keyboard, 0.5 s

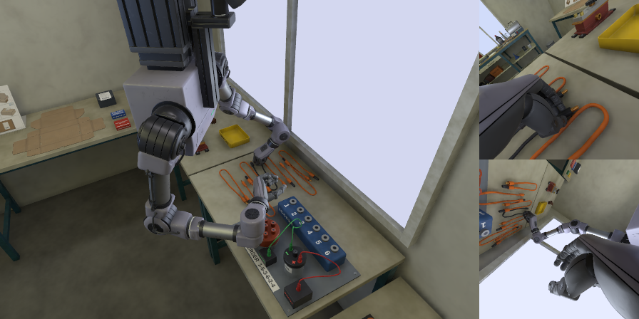R 92 813 836, 81 10 57, -57 0 82, 29, tips 15 24 124, 22 69 125, 5 69 125, -11 40 66, -27 38 59. L 49 1147 1351, -1 100 9, 97 -1 23, 7, tips 15 -35 123, 21 -58 125, 5 -56 124, -12 -42 57, -27 -38 52. Base. Camera 1983, -4 64 77, 100 6 0

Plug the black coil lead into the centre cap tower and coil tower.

R> x1 L> d2 r22 s6 z22 thumb -3 31 8 index 2 -18 4 middle 0 -18 5 ring 0 2 8 little 0 0 5
